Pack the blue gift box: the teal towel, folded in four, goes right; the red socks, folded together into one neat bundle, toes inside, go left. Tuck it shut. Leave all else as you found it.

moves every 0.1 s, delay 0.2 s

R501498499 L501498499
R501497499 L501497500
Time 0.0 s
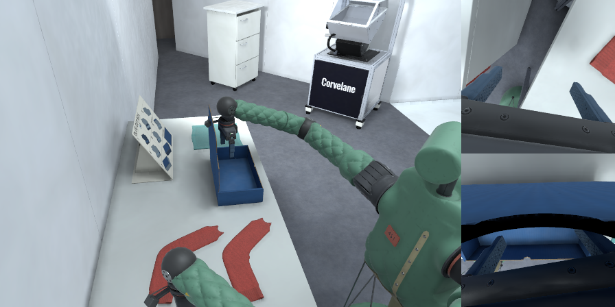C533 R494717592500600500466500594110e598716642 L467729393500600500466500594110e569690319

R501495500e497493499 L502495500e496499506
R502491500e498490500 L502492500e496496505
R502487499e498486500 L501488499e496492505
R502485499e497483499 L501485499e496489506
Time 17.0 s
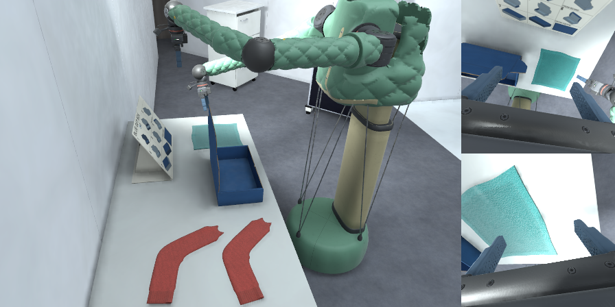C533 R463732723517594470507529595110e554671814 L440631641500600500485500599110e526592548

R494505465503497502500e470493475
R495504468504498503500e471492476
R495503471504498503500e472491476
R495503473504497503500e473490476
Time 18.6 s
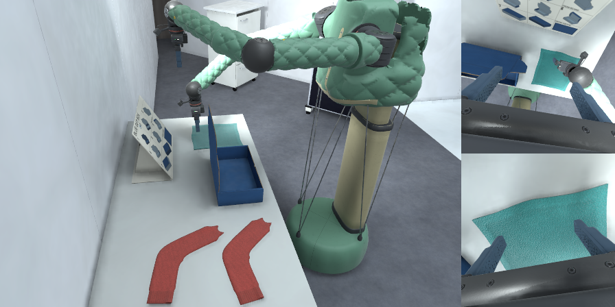C533 R453739686505600493492507599110e522651790 L440631641500600500485500599110e526591548

R497499496502499502500e489494485
R497498496502499502500e491496486
R498498497e493499487
R499498498502500501500e494500488
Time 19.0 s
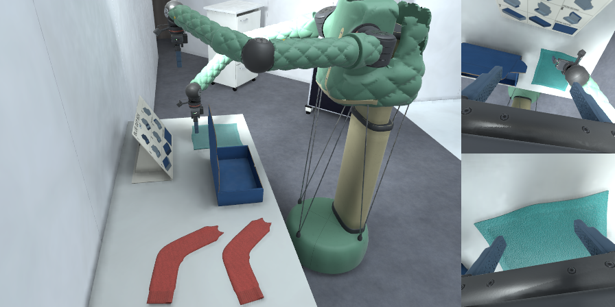C533 R451739684502600497490503599110e518646787 L440631641500600500485500599110e526591548

R499498499e494500489
R500498499501500501500e495501490
Re496502491
R501498499
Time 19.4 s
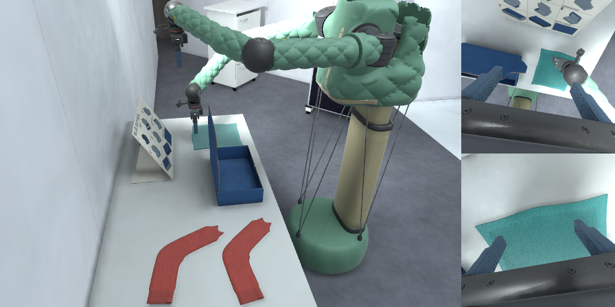C533 R450739684501600500489500599110e516644785 L440631641500600500485500599110e526592548

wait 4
R502497499
hold
R502497499
hold
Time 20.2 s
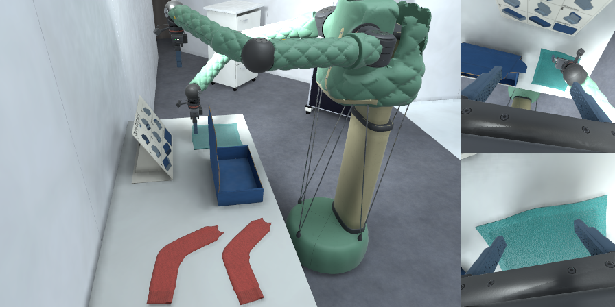C533 R450739684500600500489500599110e516644785 L440631641500600500485500599110e526591548

hold
hold
R501498499500500500460 L509510505500500500460
R501498499500500500460 L517524511500500500460
R501499499500500500460 L525537516500501500460
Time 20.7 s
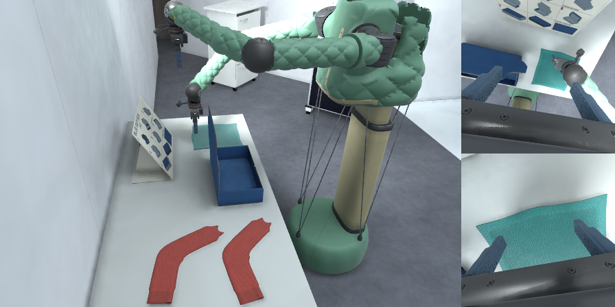C533 R450739683500600500489500599110e516644785 L441631641500600500485500599110e526592548

R501499499500500500460 L530546520500501500460e498527502
R502498499500500500460 L532550521500500500460e497528504
R502498500500500500462e497504492 L533551523500500500474e497531506
L533549522e498532506
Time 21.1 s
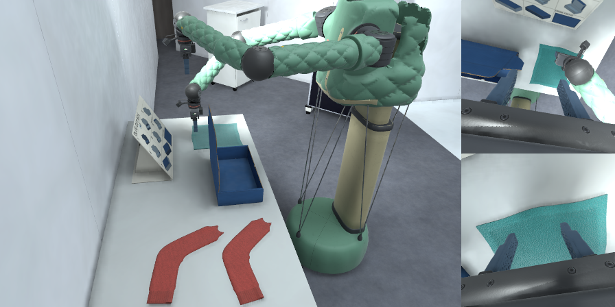C533 R450739683500600500489500599069e516644785 L451648649500600499486501599048e526602547

L533550523e497531509
R501498499 L532549522501501500500e497532511
L533550522e498534511
L533549522e498532513
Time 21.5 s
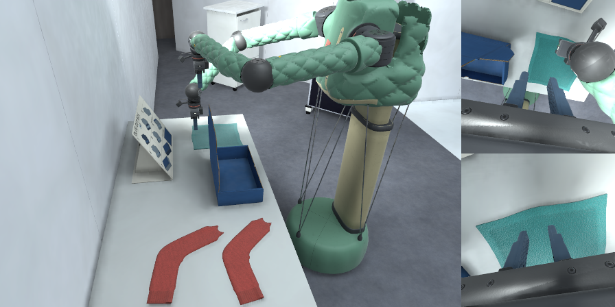C533 R450739684500600500489500599032e516644785 L465671659500600499486501599032e526614549

L533552523e498533515
L532549522e498532517
L532549522500501500500e499533517
L533550523e500534518
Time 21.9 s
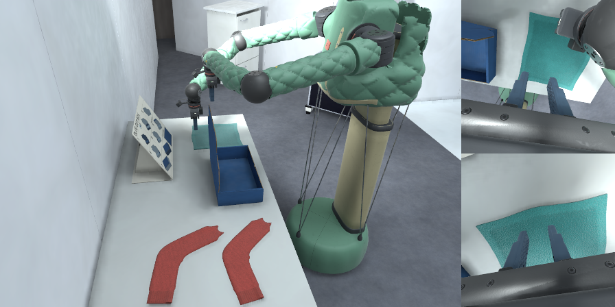C533 R450738683500600500489500599032e516643785 L478693669500600500487500599032e525626553

L532550523e501535520
L532549522e502535520
R501499499 L533549522e502534522
L530546520500501500500e503532521
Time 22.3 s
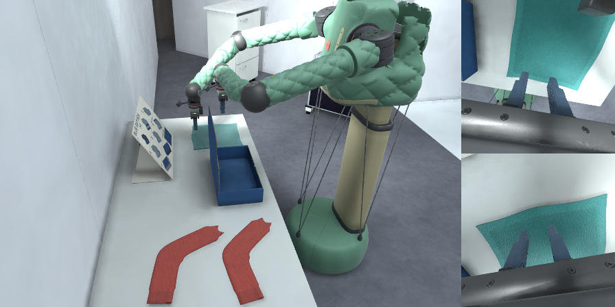C533 R450738684500600500489500599032e516643785 L490712678500600500488500599032e526636558

L527541519e504529520
L521531514e504524516
R502498499500499501500 L515520509e503516511
L508511504
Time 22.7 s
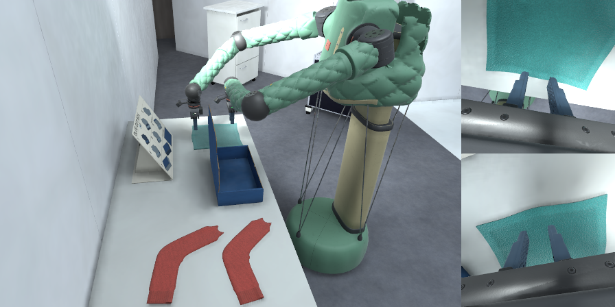C533 R450739684500600500489500599032e516643784 L503734688500600500489501599032e527651568

R501498499
hold
hold
hold
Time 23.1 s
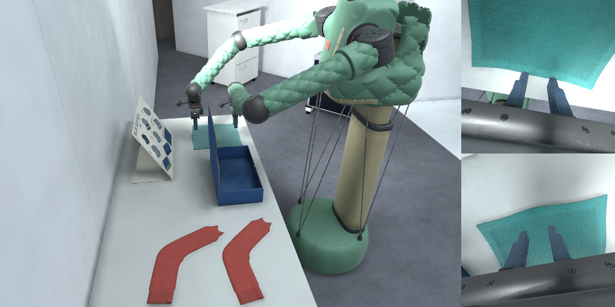C533 R450739683500600500488500599032e516643785 L506739689500600500489500599032e528653569

hold
L502497499
L503497499
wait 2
L501498499
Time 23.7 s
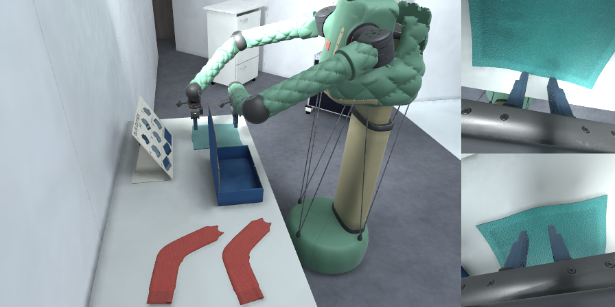C533 R450739683500600500489500599032e516643785 L506738689500600500489500599032e528653569

hold
R501506500 L501506499
R500521500500501500500 L502521500
R500531500 L502531500500501501500
R500529499 L502529500e505516508
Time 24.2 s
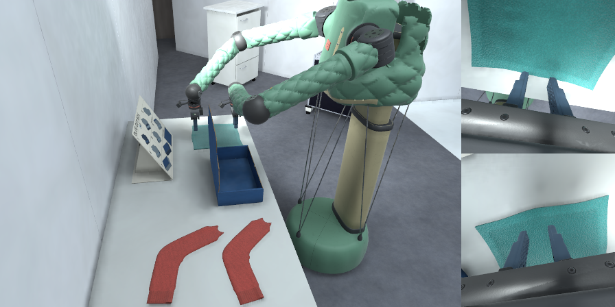C533 R450743684500600500489500599032e516646784 L506742689500600500489500599032e528655570

R501520499 L501521499e503511506
R502512499 L502513499e502508505
R502507499500500500490 L502507499501500500490
L501502500
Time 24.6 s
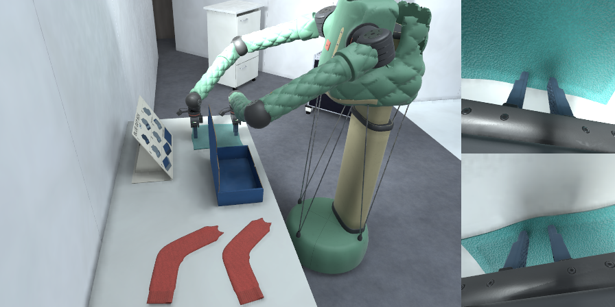C533 R449753684500600500489500599032e517651781 L507753689500600500490500599032e530660571

R501503499501500500490 L501503499500500500490
R501504500501500500490 L500503499500500500490
R501504500500500500490 L501503499500500500490
R501503500500500500494 L501503499500500500494
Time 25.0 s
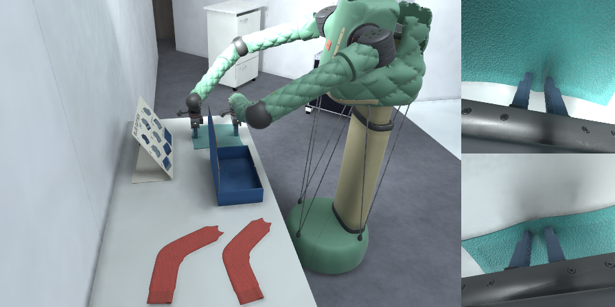C533 R450753683500600500489500599013e517651780 L507753690499600500490500599012e530660572

R501502500500500500494 L501502499500500500494
R501502500 L501501498
R501501500 L501500498
R501500500
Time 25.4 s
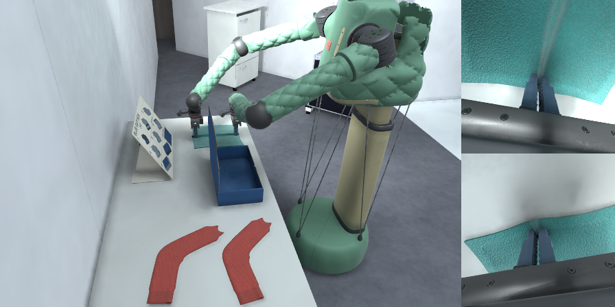C533 R450753683500600500489500599005e517651780 L507753690500600500490499599005e530660571

R501495500 L501494498
R501485500e496494497 L501484498
R501472499e495488500 L502472498
R502459496e495485501 L503460496
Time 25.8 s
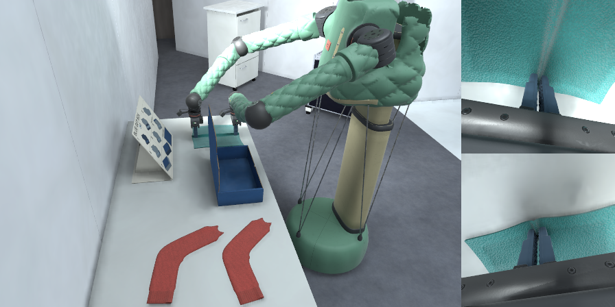C533 R449751684500600500489500599005e517650781 L506750689500600500490500599005e530659570

R503453493e494484499 L504453493
R503451489e493483497 L503451490
R503456487e492486493 L503457487
R502461486e492489491 L502461486
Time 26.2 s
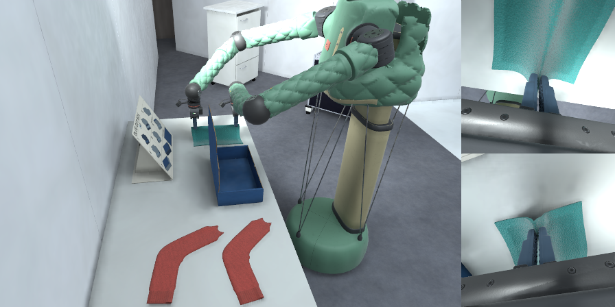C533 R450733681499600500489500599005e515641784 L507732687499600500490499599005e528650565

R502466486e492490490 L502467485
R503475488 L502475488
R502484492 L502484493
L502492496
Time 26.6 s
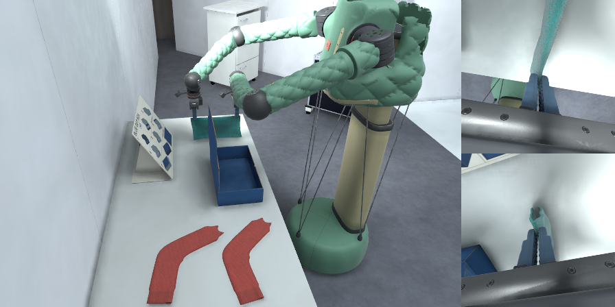C533 R450719676500600500489500599005e513636783 L508719681499600501490499599005e527642559

R501497499
L502499500
hold
R501499500
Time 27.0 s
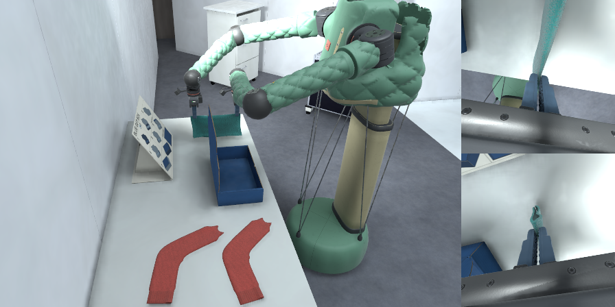C533 R450717675500600500489500599005e512635783 L508717681500600500490500599005e527641558

R501503506498500500500 L501503506497500499500
R500509515495500500500 L500510515494500499500e490501529
R498518527491500499500 L499518527491500499500
R497525535488500499500 L497524535489500499500
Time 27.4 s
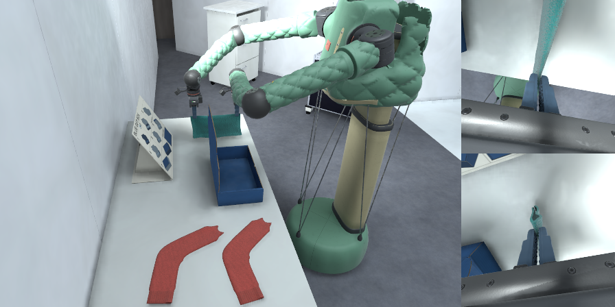C533 R450719677500600498489502599005e513636784 L508718682500600498490502599005e527642560

R497530537487500499500 L497529537488500499500
R497531535487500499500e521519522 L498531535487500499500
R498532532487500499500 L498532533487500499500
R497532531487500499500 L498533532487500499500
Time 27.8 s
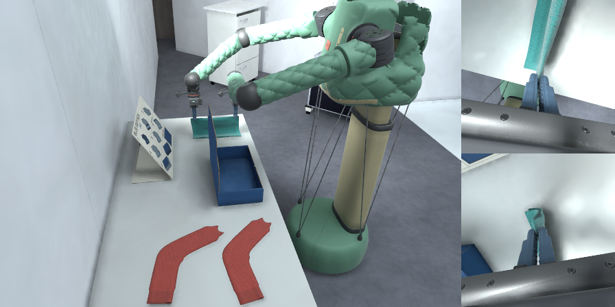C533 R449732694502598478490522597005e525643799 L506732699503598478490522597005e521646590

R498531530488500499500 L498531530488500500500e506516568
R498529529489500499500 L498528529489500500500e508512566
R498521523491500500500 L499522523491500499500e510512554
R499516517493500500521 L499517517493500500521
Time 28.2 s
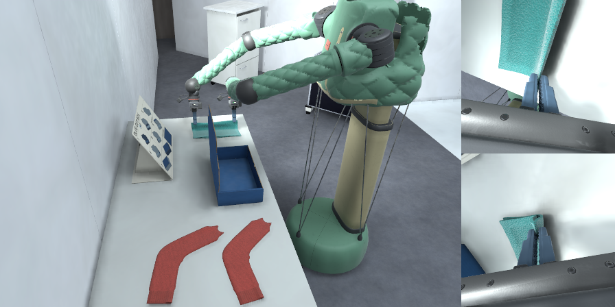C533 R447746707504592461490539592005e534651807 L504746712504592461490539591005e523652616

R500508509496500500500 L499508509
R501501503 L501501502499501500500
R501497499
L501498498500500500500
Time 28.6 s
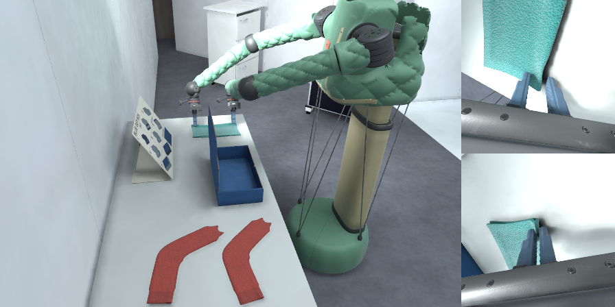C533 R447751712505589455490545589026e537654809 L504751718505589455491545589026e525654627

L501498499
hold
hold
hold
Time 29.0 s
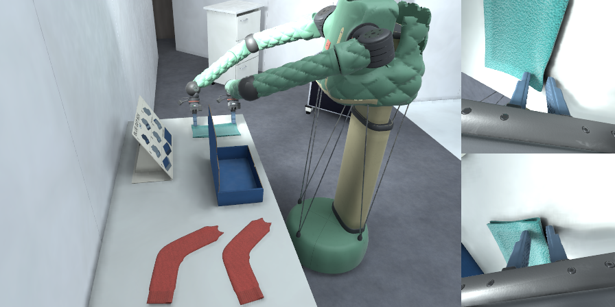C533 R447751712505589455490545589026e537654809 L504750718505589455491546589026e525654627

hold
hold
hold
R501488504 L501489504
R501480508500500500540 L499481507500501500540
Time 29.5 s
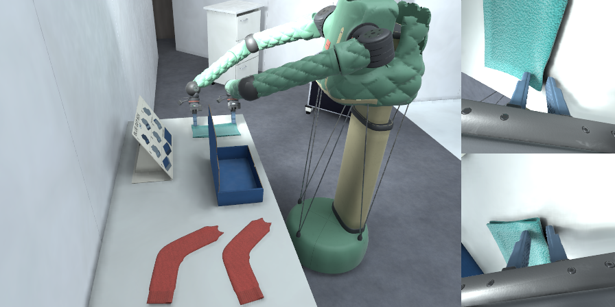C533 R447751712505589455490545589026e537654809 L504750718505589455491546589026e525654627

R507481506500497501500 L493482498502504500500
R516490499500492503500 L487489485504509500500
R520493496501483507500e501498502 L481493477507518499500e492487474
R519494496502474511500e499497500 L481494478511528499500e491484468
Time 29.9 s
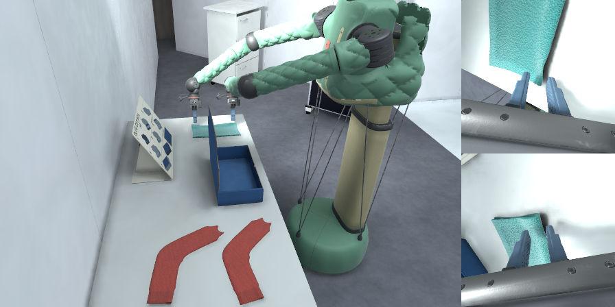C533 R448745714505589455487545588038e540651813 L502745718503590456495544590049e523651623

R519493497502470512500e499498500 L480494479513532499500e492485462
R520493497502470512500e500500501 L482494480513533498500e495488460
R519493498501470512500e500499501 L483494481512533498500e497490460
R519493498501469513500 L482494481512533499500e499491459
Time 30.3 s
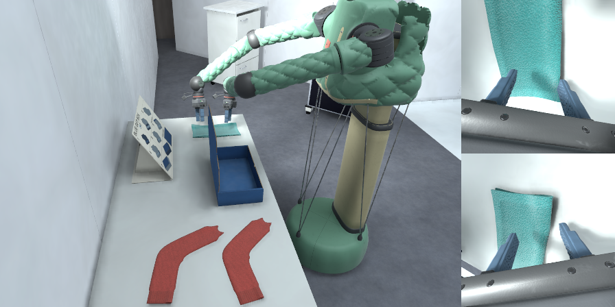C533 R456743713507591459449538577066e541648816 L493743709490596473532529590066e519643605

R519493497502470512500 L483494482513533499500e502495458
R519493497502470512500 L483493481513533498500e504497457
R518494497502470512500 L485493480513533498500e506499459
R518494498502470512500 L485493481513533499500e507501463
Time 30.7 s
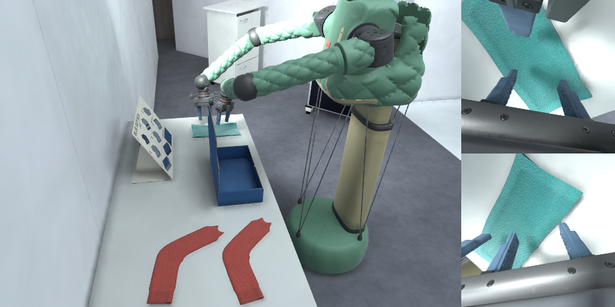C533 R464741712507593465415524546066e542646818 L485741701485599497573513567066e519638585

R517493497501473511500 L487493483512530499500e508503469
R516494497501476510500 L488494484511527499500
R512495498501481508500 L491494488508521499500
R509496499501486506500 L494496490506516499500
